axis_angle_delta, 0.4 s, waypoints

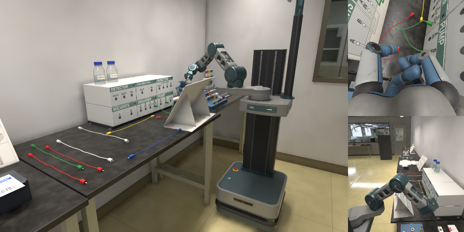R 186 -565 913, 69 -5 -72, -35 -90 -27, 9, tips 0 -41 157, 5 0 150, 0 -12 139, 23 0 98. Base. Camera 1612 321 1250, -80 -53 -29, -55 84 -2

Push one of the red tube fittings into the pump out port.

position: 2.1 1.4 -1.2; rotation: -0.05 0.00 1.00 9.7; gripper: 1.6; thumb: 0.0 0.0 0.0; index: -1.4 0.0 -1.1; middle: 0.0 0.7 0.6; ring: 0.0 0.0 0.0
base: 0.0 0.0 0.0
